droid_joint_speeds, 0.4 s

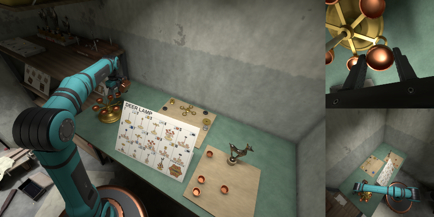R joints -10 2 99 0 79 115, 669 108 163, 0 0 -100, 96 -26 0, 45. Camera -76 -372 805, 72 16 -67, 24 -97 2

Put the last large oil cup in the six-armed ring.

[0.00, 0.01, 0.10, 0.00, -0.11, 0.00, 0.69]
